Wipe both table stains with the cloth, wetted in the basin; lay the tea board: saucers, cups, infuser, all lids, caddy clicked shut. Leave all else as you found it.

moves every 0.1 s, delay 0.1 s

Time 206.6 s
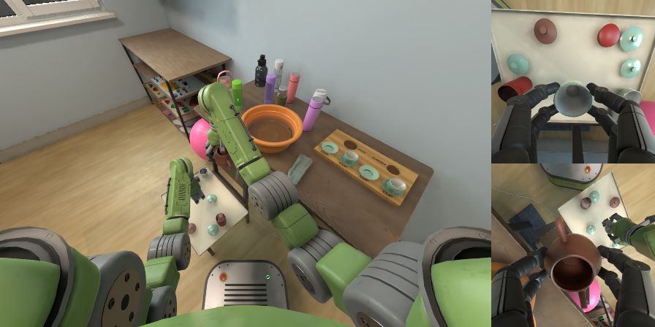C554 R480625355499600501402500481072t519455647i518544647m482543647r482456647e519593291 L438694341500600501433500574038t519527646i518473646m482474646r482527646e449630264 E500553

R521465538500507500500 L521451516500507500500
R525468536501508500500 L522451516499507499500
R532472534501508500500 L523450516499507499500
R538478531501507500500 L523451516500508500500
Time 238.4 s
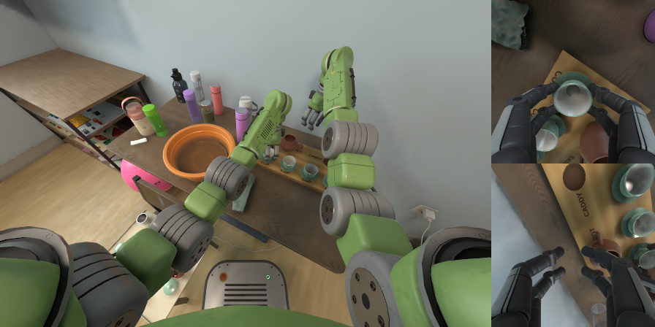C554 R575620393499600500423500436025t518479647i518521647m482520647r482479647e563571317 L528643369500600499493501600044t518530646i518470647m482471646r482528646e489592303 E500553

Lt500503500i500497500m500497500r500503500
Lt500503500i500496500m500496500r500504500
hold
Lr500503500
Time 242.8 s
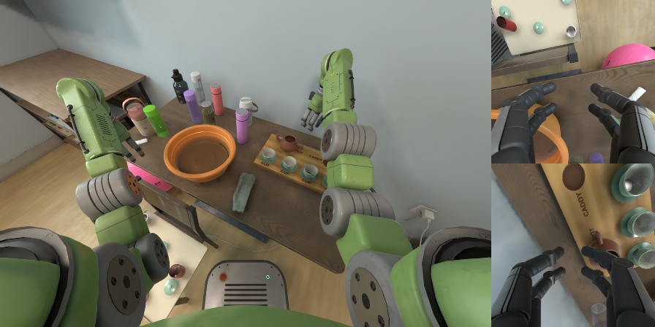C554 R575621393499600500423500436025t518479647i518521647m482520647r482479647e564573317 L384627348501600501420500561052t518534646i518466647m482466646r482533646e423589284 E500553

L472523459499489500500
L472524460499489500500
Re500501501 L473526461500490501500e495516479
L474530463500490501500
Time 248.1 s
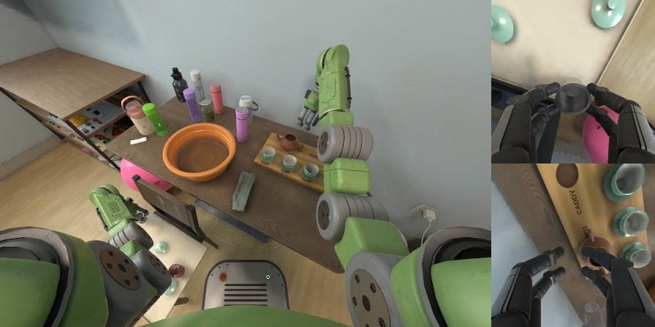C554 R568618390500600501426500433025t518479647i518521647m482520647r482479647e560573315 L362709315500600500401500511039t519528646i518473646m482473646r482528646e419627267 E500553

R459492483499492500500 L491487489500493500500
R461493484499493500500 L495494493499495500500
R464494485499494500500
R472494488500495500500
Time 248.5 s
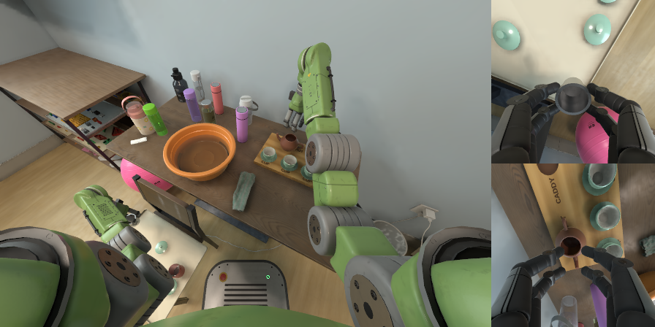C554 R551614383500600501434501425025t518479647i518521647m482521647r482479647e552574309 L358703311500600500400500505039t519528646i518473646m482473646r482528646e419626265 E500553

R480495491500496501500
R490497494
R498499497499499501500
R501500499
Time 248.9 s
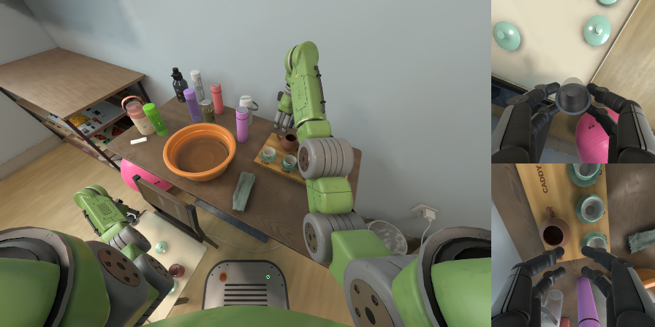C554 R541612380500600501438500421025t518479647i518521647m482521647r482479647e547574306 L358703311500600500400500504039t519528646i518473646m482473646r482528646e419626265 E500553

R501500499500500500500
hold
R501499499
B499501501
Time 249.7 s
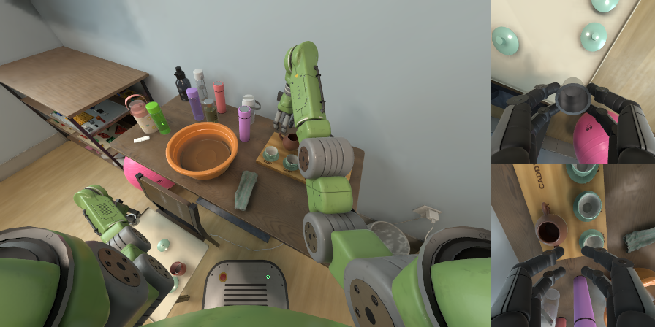C554 R541613379499600500439499421025t518479647i518521647m482521647r482479647e546573304 L357703309499600499400499505039t519528646i518473646m482473646r482528646e418625263 E500553

B458527549
B452531557
L500500500 B447533561
B446534563
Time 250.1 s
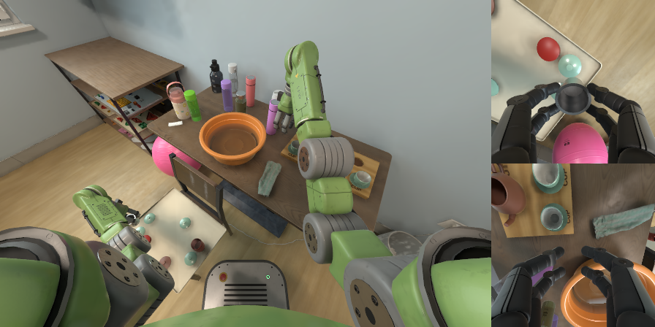C554 R541613379500600500439500421025t518479647i518521647m482521647r482479647e543574303 L358703310500600500400500505039t519528646i518473646m482473646r482528646e416625259 E500553

B447533562
B449531560
B453528554
B460525547
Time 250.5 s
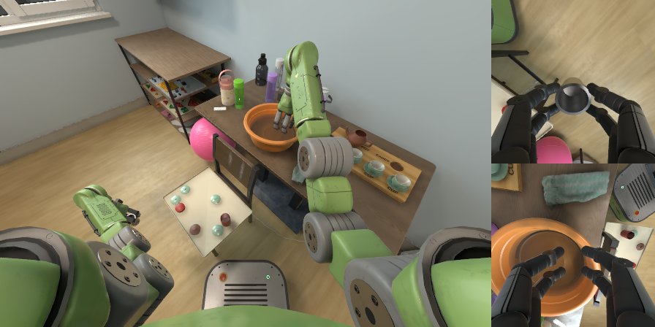C554 R542612380500600500439500421025t518479647i518521647m482521647r482479647e545574305 L359703311501600500400501505039t519528646i518473646m482473646r482528646e417626261 E500553

B469520537
B479514526
B489508513
hold
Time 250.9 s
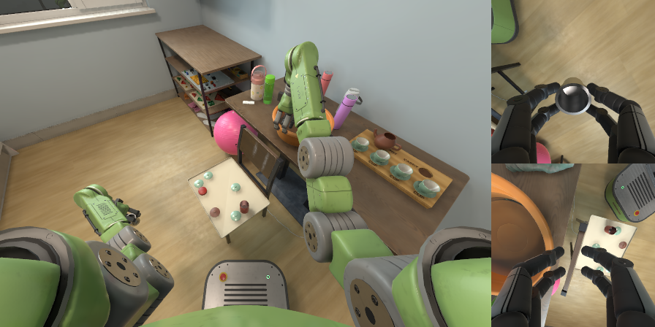C554 R542612380500600500439500421025t518479647i518521647m482521647r482479647e549574308 L359703312501600500400501505039t519528646i518473646m482473646r482528646e420626266 E500553

hold
hold
hold
hold
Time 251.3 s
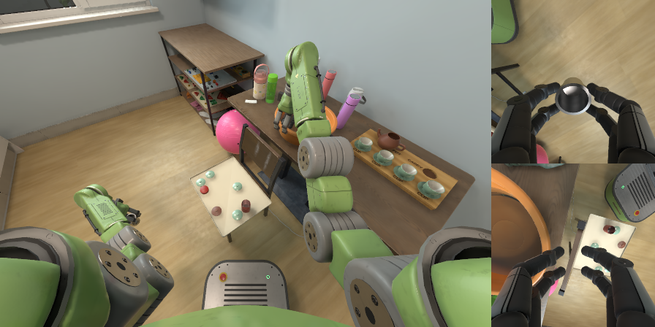C554 R541613380500600500439500421025t518479647i518521647m482521647r482479647e547574306 L358703311500600500400500505039t519528646i518473646m482473646r482528646e418625264 E500553

hold
hold
hold
hold
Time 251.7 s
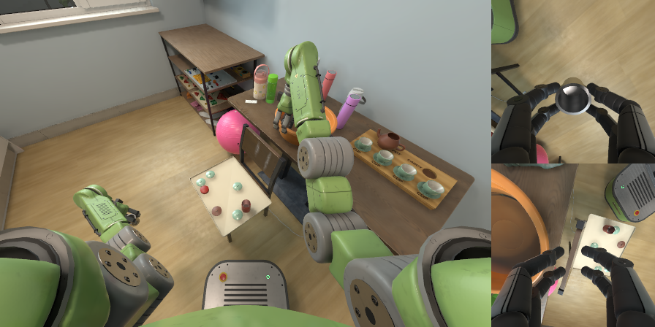C554 R541613380500600500439500421025t518479647i518521647m482521647r482479647e547574306 L358703311500600500400500505039t519528646i518473646m482473646r482528646e419625265 E500553

hold
R495507492500499500500
R488516484500497500500
R481525477500495500500
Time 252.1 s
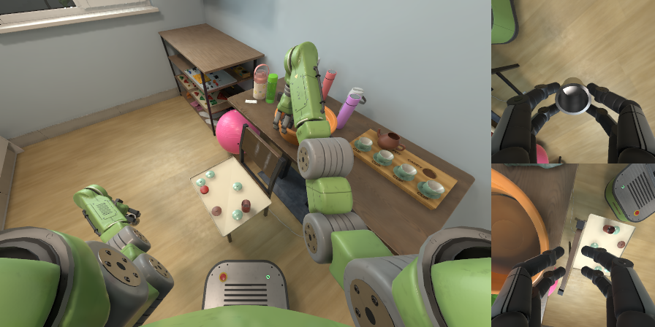C554 R540614378500600500439500421025t518479647i518521647m482521647r482479647e547575305 L358703311500600500400500505039t519528646i518473646m482473646r482528646e419625265 E500553

R477530473500494500500
R475535470500494500500
R474536470499494500500
R474538471499494500500e492525474
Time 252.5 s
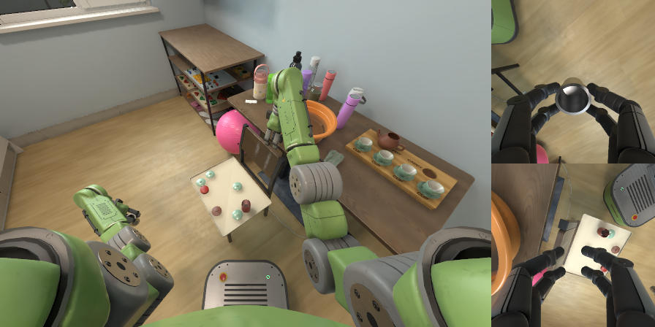C554 R529629366500600501447501415025t518479647i518521647m482521647r482479647e542591292 L358703311500600500400500505039t519528646i518473646m482473646r482528646e419625265 E500553

R474539472500493500500
R474540472500493501500
R475540474499494501500
R475541475499494500500
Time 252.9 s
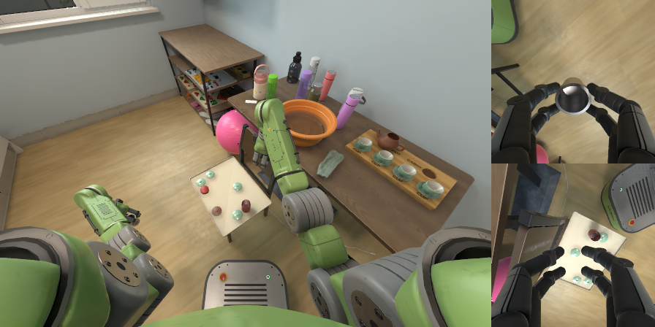C554 R519644356500600501454501411025t518479647i518521647m482521647r482479647e540600283 L358703311500600500400500505039t519528646i518473646m482473646r482528646e419625265 E500553

R475542476500493500500
R476543477500493501500
R476544478500494501500
R476543479500494501500
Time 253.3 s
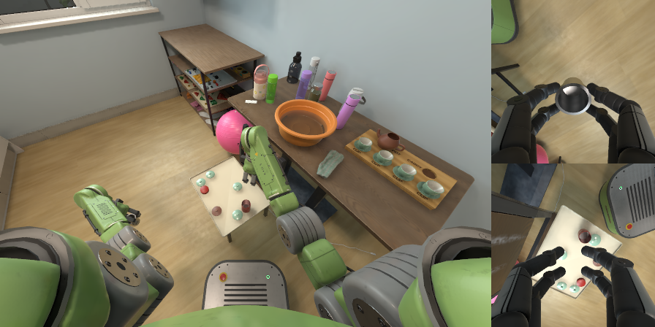C554 R507665344500600500465500406025t518479647i518521647m482521647r482479647e537615273 L358703311500600500400500505039t519528646i518473646m482473646r482528646e419626265 E500553

R476544480500493501500
R476545480500493500500
R477544480501494500500
R478544481501494501500
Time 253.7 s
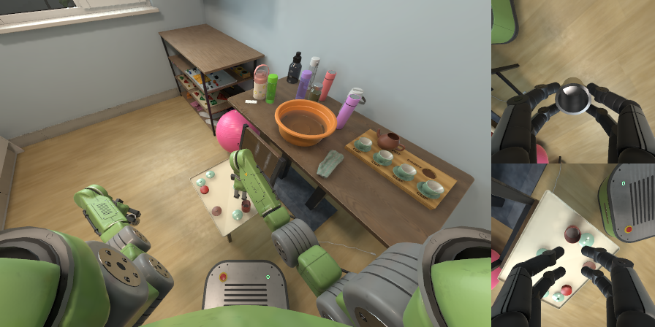C554 R497683336501600499473499404025t518479647i518521647m482521647r482479647e535622270 L358703311500600500400500505039t519528646i518473646m482473646r482528646e419626265 E500553

R479545482500494501500 Li501512497m501511498r501487496
R482545485500494501500
R487543488501495501500
R493537493
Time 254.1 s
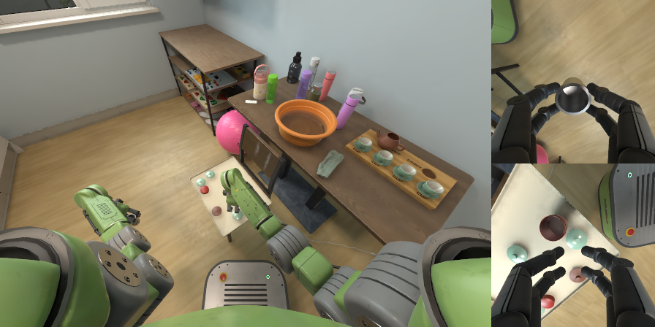C554 R488703329501600499482499402025t518479647i518521647m482521647r482479647e532628267 L358703311500600500400500505039t519527646i518472646m482472646r482527646e419626265 E500553

R498528497
R500515500
hold
hold
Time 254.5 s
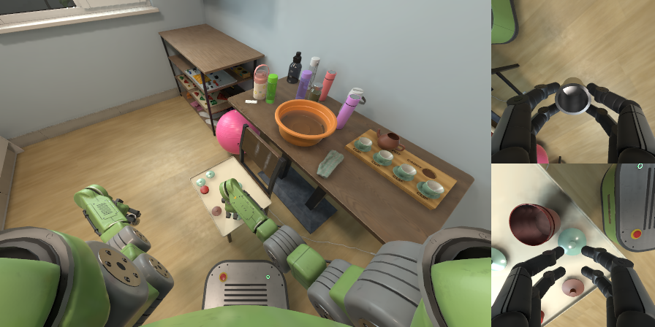C554 R486715327500600500484500401025t518479647i518521647m482521647r482479647e531631268 L358703311500600500400500505039t519527646i518472646m482472646r482527646e419626265 E500553

hold
hold
hold
R502499501
hold
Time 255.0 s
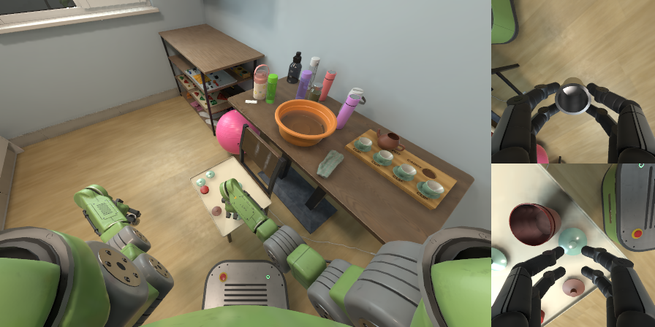C554 R486715327500600500484500401025t518479647i518521647m482521647r482479647e531631268 L358703311500600500400500505039t519527646i518472646m482472646r482527646e419626265 E500553

hold
hold
R500508499500499500500 Li501513497m501512497r501487497
R499516499
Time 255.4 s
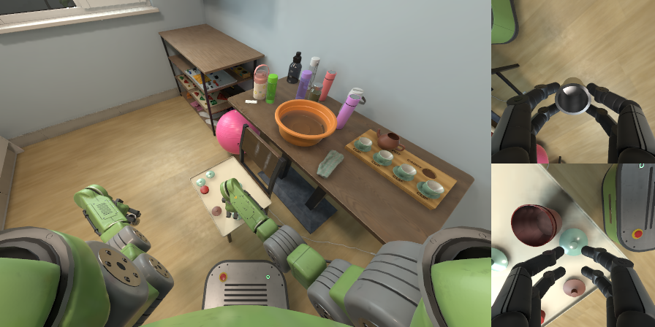C554 R486717327500600500485500401025t518479647i518521647m482521647r482479647e531631269 L358703311500600500400500505039t519527646i518472647m482472646r482527646e419626265 E500553

R500518500
R501516500
R501509499
R500502499
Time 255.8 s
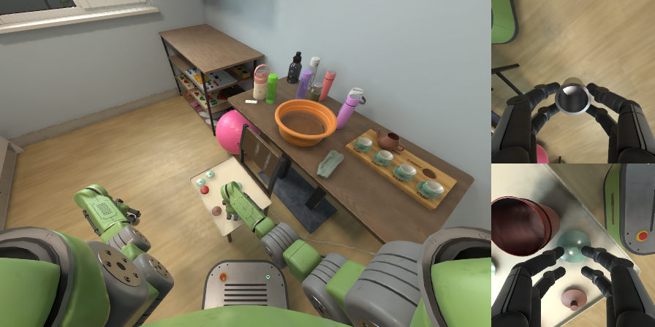C554 R486723327500600500485500401025t518479647i518521647m482521647r482479647e529632270 L358703311500600500400500505039t519527646i518472647m482472646r482527646e419626265 E500553

hold
Rt500503500i500497500m500497500r500503500
Rt500508500i500495500m500495500r500505500
Rt500505500i500495500m500495500r500505500
Rt500505500i500495500m500495500r500505500
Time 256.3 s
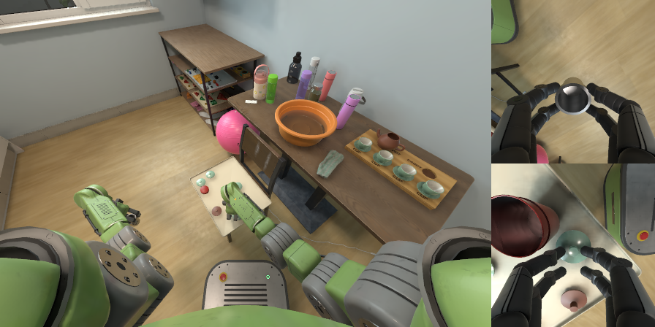C554 R486723327500600500485500401017t518485647i518517647m482517647r482483647e529632270 L358703311500600500400500505039t519527646i518472647m482472646r482527646e419626265 E500553

Rt500504500i500495500m500495500r500505500
Rt500501500i500499500m500498500r500501500
Rt500504498i500494498m500495498r500505498
Rt500507496i500489495m500491495r500509495
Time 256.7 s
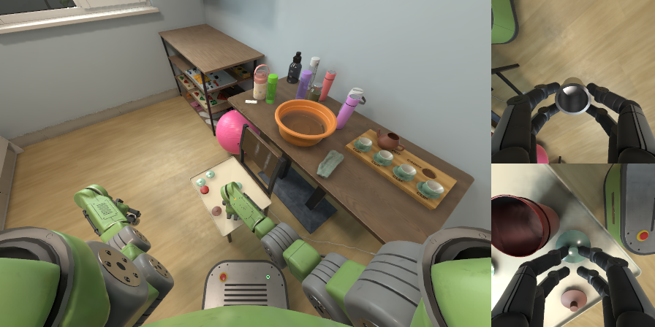C554 R486723327500600500485500401013t518487647i518515647m482513647r482487647e529632270 L358703311500600500400500505039t519527646i518472647m482472646r482527646e419626265 E500553

Rt500509496i500486494m500489495r500512495
Rr500508497 Li501513497m501512497r501487497
Rt500509497m500494498 Li501513497m501512497r501487497
Rr500505498 Li501513497m501512498r501487497
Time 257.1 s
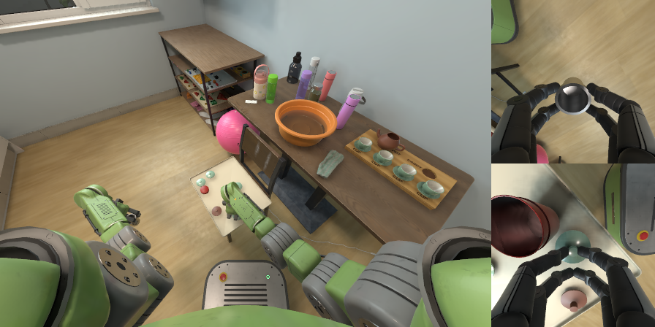C554 R486723327500600500485500401010t518488646i518514646m482506643r482494643e529632270 L358703311500600500400500505039t519527646i518472647m482472646r482527646e419626265 E500553

Li501513497m501512498r501487497
R501498500 L502498500i501513497m501512497r501487497
R501490500 L510493503500502500500i501513497m501512497r501487497
R501480499 L519486508500505501500i501513497m501512497r501487497
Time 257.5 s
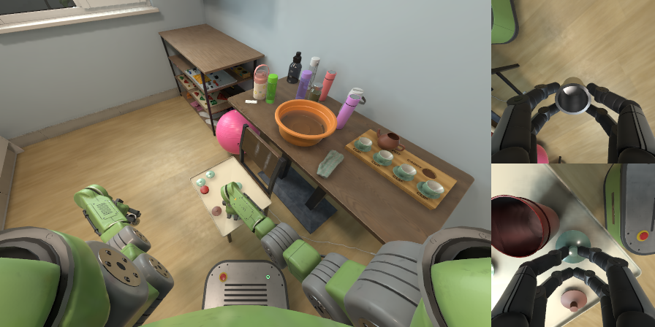C554 R486723327500600500485500401010t518488646i518514646m482506644r482494644e530631270 L359703311500600500400500505039t519527646i518472647m482472647r482527646e420626265 E500553

R500470499 L529479512500507501500i501513497m501512497r501487497
R501463500 L537475516500509500500i501513497m501512497r501487497
R504458502500502500500 L541472518500510499500i501513497m501512497r501487497
R508457505499504500500 L542472518500511499500i501513497m501512497r501487497
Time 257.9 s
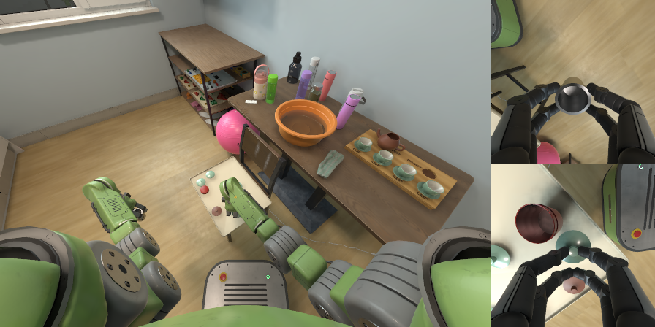C554 R486709328500600500484500401010t518488646i518514646m482506644r482494644e532630267 L372694318499600500401499516039t519527646i518472647m482473647r482527646e429626264 E500553

R512457509499505500500 L542472518500511500500i501513497m501512497r501487497
R515457512500505500500 L543471519500510500500i501513497m501512497r501487496
R518459514500506499500 L543471519500510499500i501513497m501512497r501487496
R520460516499507499500 L543471518500511499500i501513497m501512497r501487496
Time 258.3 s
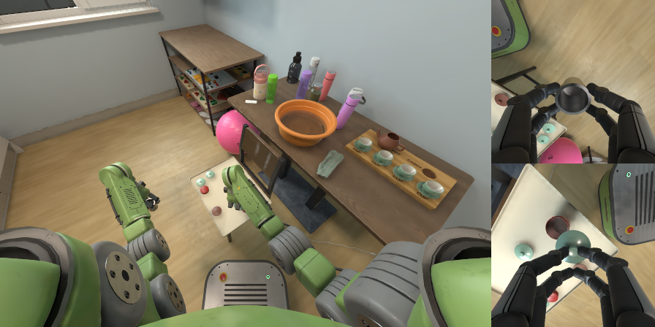C554 R490693331499600500478500402010t518488646i518514646m482506644r482494644e534627267 L388683325499600500405499530039t519527646i518472647m482473647r482527646e435624263 E500553

R522461517499508500500e503482511 L543471519500511499500i501513497m501512497r501487497e506496503
R522462517500507500500 L543471519500511499500i501513497m501512497r501488497
R522462517500507499500 L543471519500510499500i501513497m501512497r501488497
R523461517500507499500 L543471518499510499500i501513497m501512497r501487497
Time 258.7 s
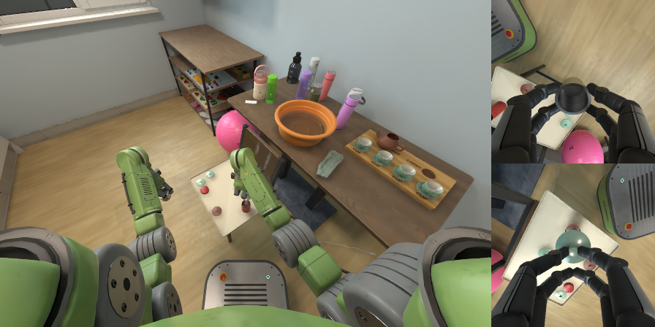C554 R500675340499600500467500406010t518488646i518514646m482506644r482494644e536619272 L409669334499600500412499547039t519527646i518472647m482473647r482527646e442621266 E500553

R522462517500507500500 L542471519500511500500i501513497m501512497r501487497
R522462517500507500500 L542471519500511500500i501513497m501512497r501487497
R522462518500507499500 L543471518500510499500i501513497m501512497r501487497
R522462518500507499500 L543471518500510499500i501513497m501512497r501487497
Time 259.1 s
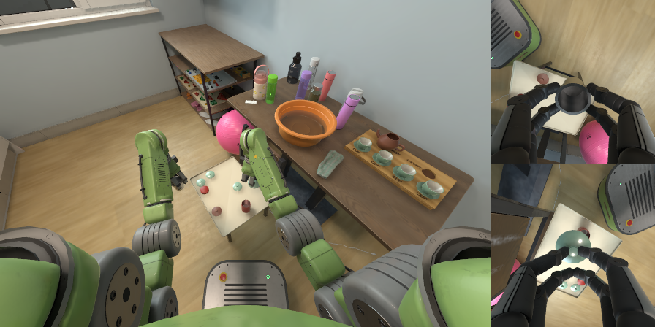C554 R510658347499600500457500410010t518488646i518514646m482506644r482494644e538610278 L427657343499600500420499560039t519527646i518472647m482473647r482527646e446614271 E500553

R522464518500507500500 L542471518500511499500i501513497m501512497r501487497
R523464520500507500500 L542471518500511499500i501513497m501512497r501487497
R522464521500507500500 L542471518500510500500i501513497m501512497r501487497
R522464522500507500500 L542471518500510500500t499492498i502513497m502512497r501487497
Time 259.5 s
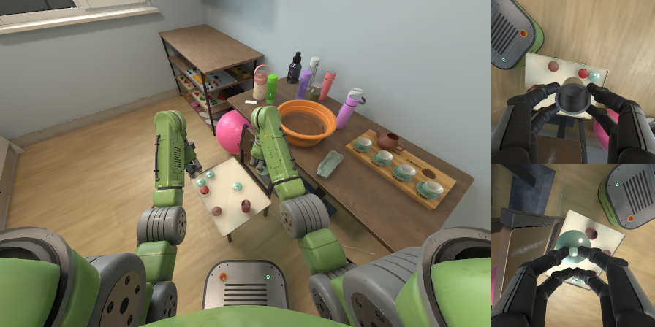C554 R518644355500600500448500414010t518488646i518514646m482506644r482494644e539602283 L443646350500600500430500571039t519527646i518472647m482473647r482527646e450607277 E500553

R522466522500507499500 L542471518501510499500i502513497m502512497r502487497
R523467523500507499500 L542471518501511499500i502513497m502512497r502487497
R523468525500507500500 L542471518500511500500i502513497m502512497r502487497
R524469525500507500500 L542471518500510500500i502512497m502512497r501487496
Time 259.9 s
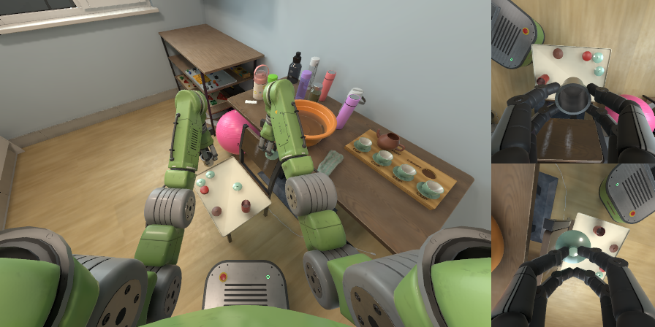C554 R529628367500600500438500421010t518488646i518514646m482506644r482494644e542587296 L464632360500600500444500583039t518527646i518472647m482472647r482527646e459594289 E500553

R528472523501507500500 L542471518501510499500i501512497m501512497r501487496
R531476521501507500500 L542471518501511499500i501512497m501512497r501487497
R535480517501507500500 L543470517501511499500i501513497m501512497r501488497
R539485512501507500500 L542470517501510500500i501513497m501512497r501488497
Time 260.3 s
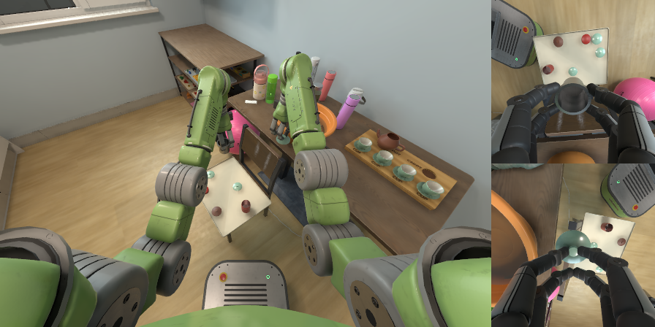C554 R541616377500600500430499428010t518488646i518514646m482506644r482494644e548577304 L482620368500600500457500590039t518527646i518472647m482472647r482527646e468581298 E500553

R541491506501507499500 L540472517500510500500i501512497m501512497r501487497
R540496502500506499500 L538473516500510499500i501512497m501512497r501487497
R533498500500505500500 L531478513501508499500i501512497m501512497r501487497
R524498499500504500500 L522483509502505499500i501512497m501512497r501487497
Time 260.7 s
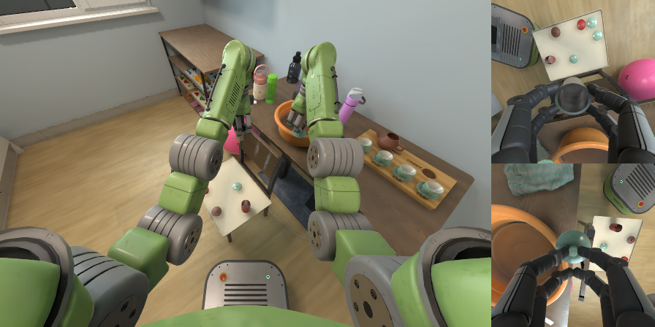C554 R559614380500600500424500435010t518488646i518514646m482506644r482494644e555574307 L499608376500600499471501596039t518527646i518472647m482472647r482527646e477569307 E500553

R512499498 L511491504501503499500i501512497m501512497r501487497
Li501512497m501512497r501487497
L498499499i501512497m501512496r501487496
Li501512497m501512496r501487496
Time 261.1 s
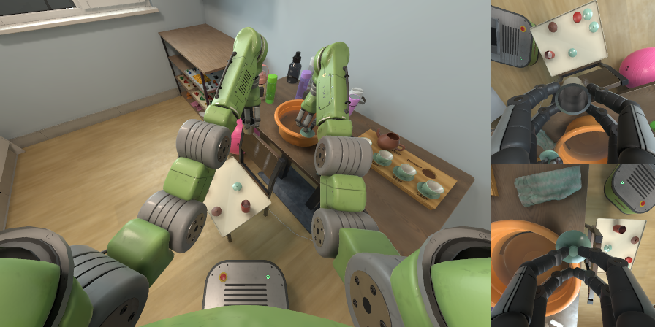C554 R564613380500600500422499438010t518488646i518514646m482506644r482494644e557574307 L504605378500600499475501597039t518527646i518472647m482472647r482527646e478566309 E500553

Li501512497m501512497r501487497
Li501513497m501513497r501488497
R499499498 L499500498i501513497m501513497r501488497
R498499497 L498500498i501512497m501513497r501488497
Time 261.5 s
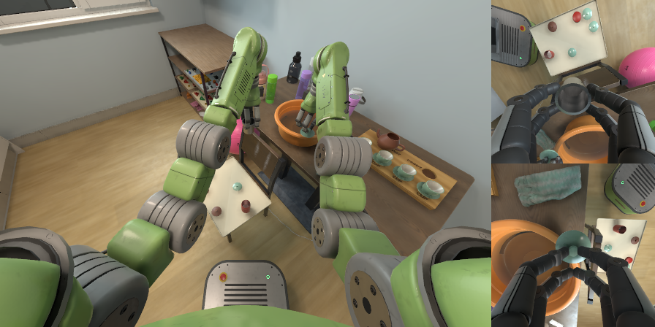C554 R563613380500600500422500437010t518488646i518514646m482506644r482494644e557574307 L504605378500600500475500597039t518527646i518472647m482472646r482527646e478566309 E500553

L498500498i501512497m501512497r501487497
Li501512497m501512497r501487497
Li501512497m501513497r501488497
Li501512497m501513497r501487497
Li501512497m501513497r501487497 B502498498
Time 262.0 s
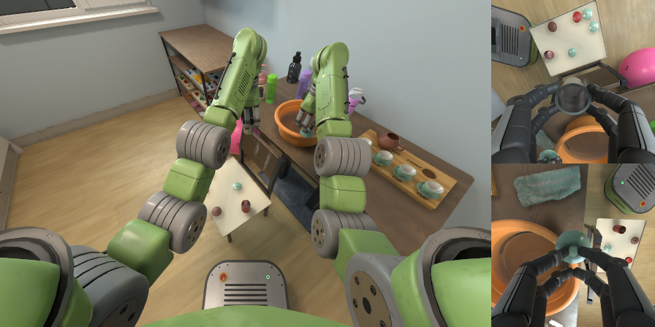C554 R563613380500600500422500437010t518488646i518514646m482506644r482494644e557574306 L504606378500600500475500597039t518527646i518472647m482472646r482527646e478567309 E500553

Li501512497m501512497r501487497 B506493491
R500499499 Li501512497m501512497r501487496 B513486481
B521477471
L504501501500500501500 B527470463
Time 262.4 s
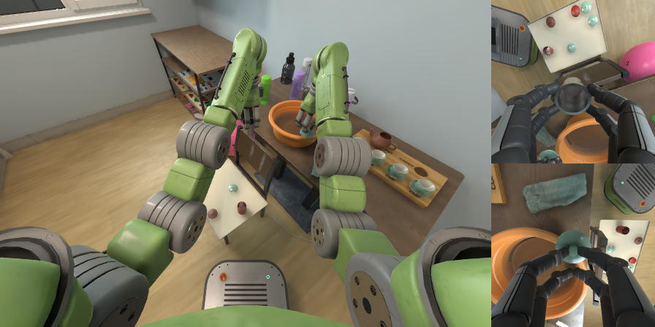C554 R564613381500600500422500437010t518488646i518514646m482506644r482494644e556574307 L505605379501600500475500597039t518527646i518472647m482472646r482527646e478567309 E500553

L504501501 B532463455
B536458448
B540454443
B541451439
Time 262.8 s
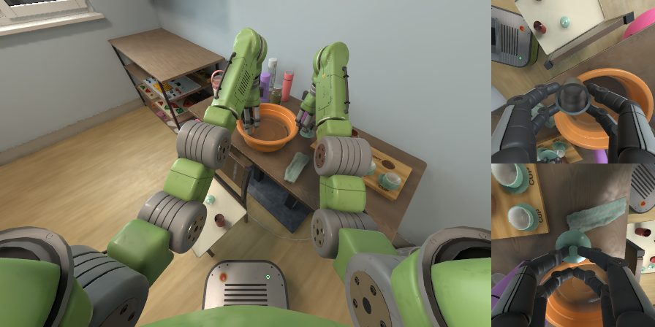C554 R563613380500600500422500438010t518488646i518514646m482506644r482494644e553574305 L504606378500600500475500597039t518527646i518472647m482472646r482527646e475567306 E500553

B543449437
B543449437
B542450438
B541452440
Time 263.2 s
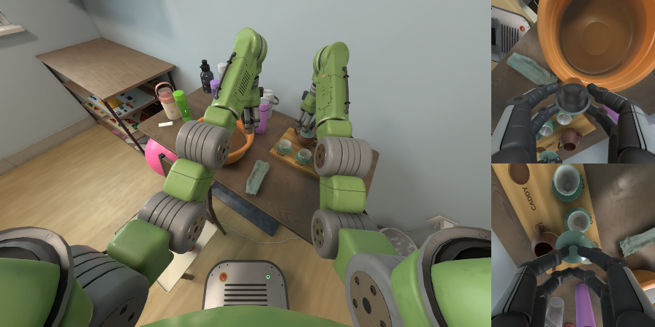C554 R563614380500600500422500437010t518488646i518514646m482506644r482494644e552574305 L504606378500600500475500597039t518527646i518472647m482472646r482527646e474567305 E500553

B538455445
B534461451
B529466457
B524473465
